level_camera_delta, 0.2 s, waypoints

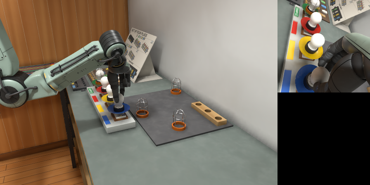R -93 382 867, 0 100 0, 9 0 100, 35, tips 19 29 148, 31 83 150, 8 84 149, -13 48 73. Base. Camera 512, -1 39 92, 100 3 0

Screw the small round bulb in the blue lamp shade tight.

R499501500500536500485t502521495i499491498m499489497r500501498 B500500500
